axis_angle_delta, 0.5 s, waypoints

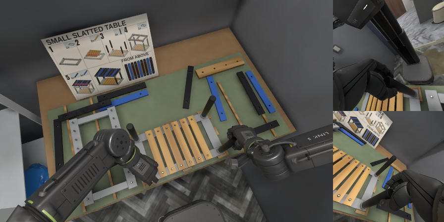R 444 -179 201, -1 0 -100, 97 -24 -1, 24, tips 12 18 105, 19 55 105, 4 54 105, -9 36 47, -18 35 43. L 441 139 202, 0 1 -100, 83 56 1, 24, tips 12 -19 104, 21 -54 106, 6 -56 106, -9 -36 47, -18 -35 43. Base. Camera 380 101 847, 35 -15 -92, -35 -94 2

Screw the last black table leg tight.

right position: -0.3 0.0 0.0; rotation: 0.00 0.00 1.00 64.2; gripper: 2.6; thumb: 0.1 0.1 0.0; index: 0.0 0.3 0.0; middle: 0.1 0.4 0.0; ring: 0.0 -0.1 0.5; little: 0.0 -0.1 0.3
left position: 0.2 -0.1 0.0; rotation: 0.00 0.00 1.00 63.6; gripper: 2.7; thumb: 0.0 -0.1 0.0; index: 0.0 -0.5 -0.1; middle: 0.0 -0.4 -0.1; ring: 0.0 0.2 0.5; little: 0.0 0.2 0.4
base: 0.0 0.0 0.0
